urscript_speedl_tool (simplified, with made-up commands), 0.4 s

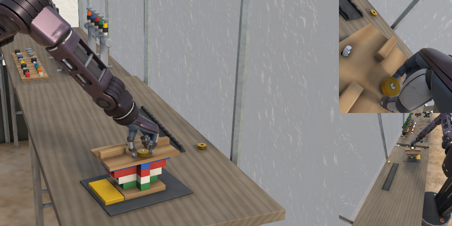R -56 551 1186, 0 100 0, 85 0 52, 19, tips 13 17 104, 13 60 105, 5 37 59, -8 33 52, -18 33 46. Base. Camera 676, 1 35 94, 100 -2 0

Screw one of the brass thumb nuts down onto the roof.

speedl(in_tool([0.000, 0.003, 0.002, 0.00, -0.01, -1.98]), a=5)
rq_move(210)
set_thumb([0.002, 0.013, 0.000])
set_index([0.000, 0.004, 0.000])
set_middle([0.000, -0.001, 0.004])
set_ring([0.000, 0.000, 0.004])
set_little([0.002, -0.004, 0.006])
set_base([0.000, 0.000, 0.000])
